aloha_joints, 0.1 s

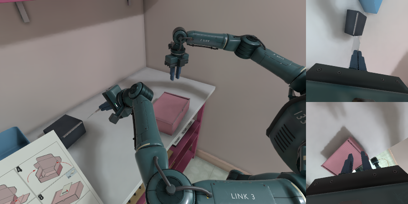R joints 108 17 -100 51 -76 95 -124, 608 -153 953, 6 0 -100, -39 -92 -2, 24. L joints 91 39 -82 84 -140 66 -27, 703 239 965, 84 14 -52, 51 10 85, 0. Torso joints 247. Base. Camera 235 541 1359, 49 -65 -58, -81 -58 -2
[1.584, 0.675, -1.428, 1.464, -2.444, 1.144, -0.471, 0.00, 1.893, 0.293, -1.741, 0.883, -1.320, 1.664, -2.162, 0.22, 0.247, 0.000, 0.000, 0.000]

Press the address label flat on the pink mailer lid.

[1.605, 0.639, -1.454, 1.588, -2.472, 1.262, -0.354, 0.00, 1.885, 0.247, -1.736, 0.800, -1.289, 1.714, -2.104, 0.22, 0.244, 0.000, 0.000, 0.000]
